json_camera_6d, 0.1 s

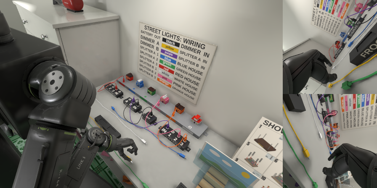R -39 267 662, 45 86 23, 67 -50 55, 14, tips 13 21 104, 12 58 105, 5 37 62, -8 34 55, -18 33 50. L -314 101 892, -13 20 97, -46 86 -24, 15, tips 13 -20 104, 13 -58 105, 6 -36 63, -9 -34 55, -18 -33 50. Base. Camera 701, 5 -78 -62
{"right": {"position": [-0.039, 0.267, 0.662], "rotation": [-0.587, 0.092, 0.804, 0.670, -0.502, 0.547], "gripper": 0.014, "thumb": [0.013, 0.021, 0.104], "index": [0.012, 0.058, 0.105], "middle": [0.005, 0.037, 0.062], "ring": [-0.008, 0.034, 0.055], "little": [-0.018, 0.033, 0.050]}, "left": {"position": [-0.314, 0.101, 0.892], "rotation": [0.881, 0.473, 0.019, -0.455, 0.858, -0.239], "gripper": 0.015, "thumb": [0.013, -0.020, 0.104], "index": [0.013, -0.058, 0.105], "middle": [0.006, -0.036, 0.063], "ring": [-0.009, -0.034, 0.055], "little": [-0.018, -0.033, 0.050]}, "base": [0.000, 0.000, 0.000]}

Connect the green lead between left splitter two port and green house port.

{"right": {"position": [-0.016, 0.316, 0.636], "rotation": [-0.548, 0.173, 0.818, 0.716, -0.408, 0.566], "gripper": 0.014, "thumb": [0.013, 0.020, 0.104], "index": [0.013, 0.057, 0.105], "middle": [0.005, 0.037, 0.062], "ring": [-0.008, 0.034, 0.055], "little": [-0.018, 0.033, 0.049]}, "left": {"position": [-0.324, 0.118, 0.885], "rotation": [0.771, 0.631, 0.081, -0.570, 0.742, -0.352], "gripper": 0.015, "thumb": [0.013, -0.021, 0.104], "index": [0.012, -0.058, 0.106], "middle": [0.006, -0.036, 0.063], "ring": [-0.009, -0.034, 0.055], "little": [-0.018, -0.033, 0.050]}, "base": [0.000, 0.000, 0.000]}
